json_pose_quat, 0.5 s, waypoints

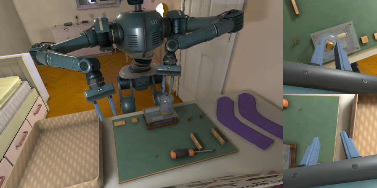R 488 -249 183, 47 15 -87, 29 -96 -1, 44. L 393 38 184, 44 -24 -87, -50 -87 -1, 21. Base. Camera 993 -201 590, -82 15 -55, 23 97 -7
{"right": {"position": [0.488, -0.249, 0.183], "rotation": [0.043, -0.957, -0.141, -0.251], "gripper": 0.044}, "left": {"position": [0.393, 0.038, 0.184], "rotation": [0.064, 0.934, -0.248, 0.250], "gripper": 0.021}, "base": [0.000, 0.000, 0.000]}

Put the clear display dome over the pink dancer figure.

{"right": {"position": [0.489, -0.249, 0.183], "gripper": 0.060}, "left": {"position": [0.412, 0.075, 0.224], "rotation": [0.067, 0.935, -0.248, 0.244], "gripper": 0.060}}
